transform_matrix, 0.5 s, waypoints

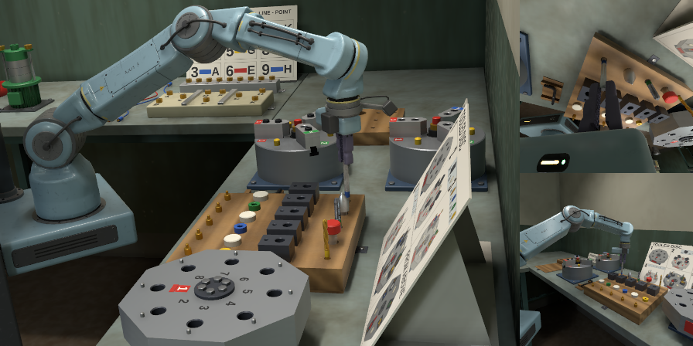R 533 -460 137, 0 0 -100, 1 -100 0, 9. Base. Camera -163 -1643 622, 37 86 -35, 90 -42 -9
matrix: 1.000 0.013 0.003 0.533 0.013 -1.000 -0.003 -0.460 0.003 0.003 -1.000 0.137; gripper: 0.009
base: 0.000 0.000 0.000

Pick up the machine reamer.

matrix: 1.000 0.013 0.002 0.533 0.013 -1.000 -0.006 -0.460 0.002 0.006 -1.000 0.146; gripper: 0.000
